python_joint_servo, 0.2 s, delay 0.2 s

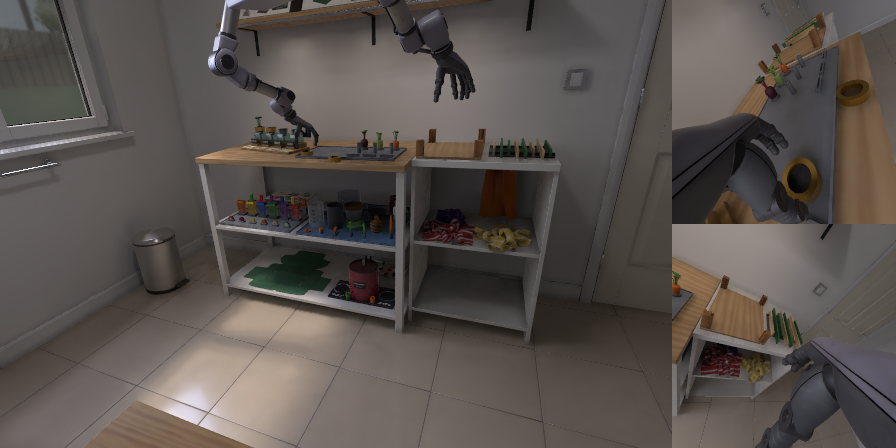R joints -42 68 107 27 -23 42, 354 -517 1131, 0 0 -100, 100 0 0, 96, tips 15 -12 123, 26 105 124, 5 106 125, -16 106 122, -40 102 103. L joints -28 -2 95 21 -33 -35, 260 221 921, 0 0 -100, -94 34 0, 73, tips 15 -3 125, 25 -91 126, 5 -91 126, -11 -40 66, -27 -37 59. Torso joints 784. Base. Camera -678 -1288 1206, 54 75 -37, 80 -60 -6
right.servo_j([-0.735, 1.179, 1.861, 0.464, -0.402, 0.741])
right.gripper.move(0.096)
right.move_thumb(0.015, -0.012, 0.123)
right.move_index(0.026, 0.105, 0.124)
right.move_middle(0.005, 0.106, 0.125)
right.move_ring(-0.016, 0.106, 0.122)
right.move_little(-0.040, 0.102, 0.103)
left.servo_j([-0.491, -0.026, 1.652, 0.370, -0.579, -0.618])
left.gripper.move(0.073)
left.move_thumb(0.015, -0.003, 0.125)
left.move_index(0.025, -0.091, 0.126)
left.move_middle(0.005, -0.091, 0.126)
left.move_ring(-0.011, -0.040, 0.066)
left.move_little(-0.027, -0.037, 0.059)
torso.move(0.784)
base.move(0.000, 0.000, 0.000)

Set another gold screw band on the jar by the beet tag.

right.servo_j([-0.736, 1.180, 1.861, 0.463, -0.401, 0.742])
left.servo_j([-0.432, -0.028, 1.497, 0.411, -0.491, -0.671])
left.gripper.move(0.062)
left.move_thumb(0.015, -0.009, 0.125)
left.move_index(0.024, -0.088, 0.126)
left.move_middle(0.005, -0.082, 0.126)
